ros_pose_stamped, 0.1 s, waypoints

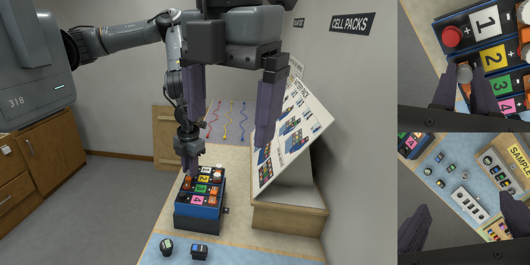R 603 -217 453, 2 6 -100, 85 -53 -1, 94. L 468 92 129, 0 0 -100, 87 -49 0, 22. Base. Camera 621 -468 563, -19 87 -45, 98 20 -2
right_pose: {position: {x: 0.6034, y: -0.2175, z: 0.4529}, orientation: {x: -0.873, y: -0.486, z: -0.023, w: 0.021}}
right_gripper: {position: 0.0940}
left_pose: {position: {x: 0.4680, y: 0.0923, z: 0.1287}, orientation: {x: 0.863, y: 0.505, z: 0.000, w: 0.000}}
left_gripper: {position: 0.0222}
base: {forward: 0.0000, left: 0.0000, turn_left: 0.000}

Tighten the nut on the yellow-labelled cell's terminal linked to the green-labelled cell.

right_pose: {position: {x: 0.6036, y: -0.2172, z: 0.4525}, orientation: {x: -0.873, y: -0.486, z: -0.023, w: 0.021}}
left_pose: {position: {x: 0.4692, y: 0.0932, z: 0.1302}, orientation: {x: 0.987, y: 0.160, z: 0.002, w: -0.002}}
left_gripper: {position: 0.0124}
base: {forward: -0.0003, left: -0.0003, turn_left: 0.000}
